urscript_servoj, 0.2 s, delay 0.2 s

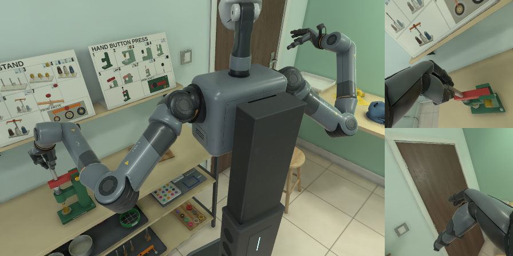R joints -36 38 82 121 -78 62 -143, 315 -502 637, 78 46 -42, 59 -75 29, 96, tips 17 -13 122, 29 106 123, 6 107 125, -18 107 121. L joints -38 52 37 115 48 -63 26, 347 642 295, -1 0 -100, -83 -56 0, 6, tips 16 -35 123, 25 -59 125, 6 -57 124, -13 -40 59. Torso joints 809. Base. Camera -570 483 946, 75 -38 -54, -46 -89 -1
servoj([-0.6321, 0.6652, 1.4334, 2.1192, -1.3675, 1.0798, -2.5037]) # right
rq_move(0) # right
set_thumb([0.017, -0.013, 0.122]) # right
set_index([0.029, 0.106, 0.123]) # right
set_middle([0.006, 0.107, 0.125]) # right
set_ring([-0.018, 0.107, 0.121]) # right
servoj([-0.6673, 0.9092, 0.6425, 2.0004, 0.8428, -1.1066, 0.4550]) # left
rq_move(239) # left
set_thumb([0.016, -0.035, 0.123]) # left
set_index([0.025, -0.059, 0.125]) # left
set_middle([0.006, -0.057, 0.124]) # left
set_ring([-0.013, -0.040, 0.059]) # left
set_torso([0.809])
set_base([0.000, 0.000, 0.0000])

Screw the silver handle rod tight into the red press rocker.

servoj([-0.6324, 0.6675, 1.4318, 2.1184, -1.3695, 1.0785, -2.5021]) # right
servoj([-0.6043, 1.0707, 0.7295, 1.6872, 1.6103, -1.2043, -0.7036]) # left
rq_move(255) # left
set_thumb([0.020, -0.053, 0.116]) # left
set_index([0.024, -0.046, 0.120]) # left
set_middle([0.006, -0.051, 0.121]) # left
set_ring([-0.013, -0.041, 0.058]) # left
set_base([0.000, 0.000, -0.0005])
